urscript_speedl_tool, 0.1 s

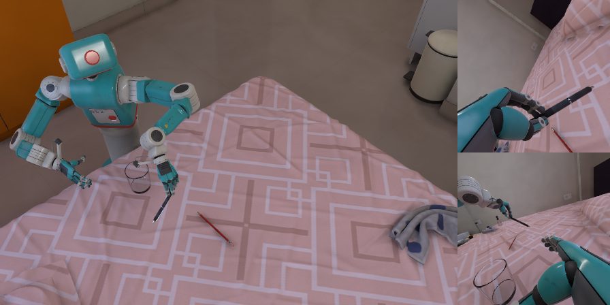R -451 1036 852, 87 35 35, 38 -1 -93, 63, tips 10 -25 70, 14 87 70, 2 88 71, -9 88 68, -20 83 54. L -177 993 727, 19 95 -25, -38 31 87, 3, tips 10 -23 82, 16 -35 83, 4 -37 83, -7 -28 38, -14 -27 34. Camera 1181, 0 75 66, 100 1 0

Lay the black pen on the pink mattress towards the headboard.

speedl(in_tool([0.000, 0.000, 0.000, 0.00, 0.00, 0.00]), a=5) # right
rq_move(0) # right
set_thumb([0.000, 0.000, 0.000]) # right
set_index([0.000, 0.000, 0.000]) # right
set_middle([0.000, 0.000, 0.000]) # right
set_ring([0.000, 0.000, 0.000]) # right
set_little([0.000, 0.000, 0.000]) # right
speedl(in_tool([-0.019, -0.035, 0.098, 0.03, 0.34, -0.63]), a=5) # left
rq_move(255) # left
set_thumb([0.000, 0.000, 0.000]) # left
set_index([0.000, 0.000, 0.000]) # left
set_middle([0.000, 0.000, 0.000]) # left
set_ring([0.000, 0.000, 0.000]) # left
set_little([0.000, 0.000, 0.000]) # left
